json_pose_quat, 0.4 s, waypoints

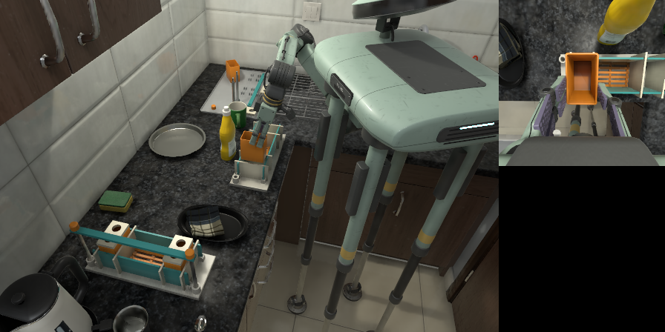R 241 329 184, 11 24 -97, 88 -47 -1, 51. Base. Camera -719 579 907, 74 -17 -65, -22 -98 0
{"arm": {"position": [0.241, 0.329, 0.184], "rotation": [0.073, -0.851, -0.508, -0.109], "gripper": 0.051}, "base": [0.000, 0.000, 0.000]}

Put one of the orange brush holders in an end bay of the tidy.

{"arm": {"position": [0.241, 0.328, 0.174], "rotation": [0.073, -0.849, -0.512, -0.108], "gripper": 0.047}}
